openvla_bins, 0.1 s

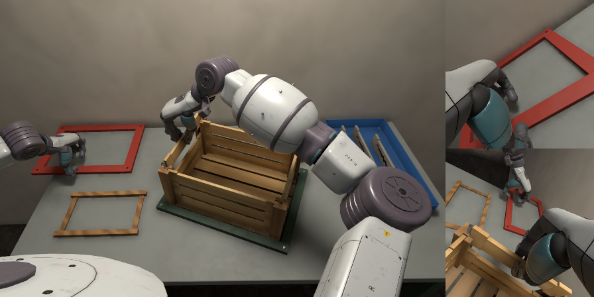R -119 -31 850, 4 69 73, -95 -19 24, 2, tips 21 46 153, 29 70 155, 6 68 154. L -507 54 1000, 4 71 71, -1 71 -71, 26, tips 24 -26 134, 25 -91 135, 8 -54 93. Base. Camera 764, -3 -71 -71

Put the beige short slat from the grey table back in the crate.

128 133 133 125 127 129 0 128 128 128 128 128 128 128 128 128 128 128 128 128 128 128 56 128 128 128 128 128 128 128 128 128 128 128 128
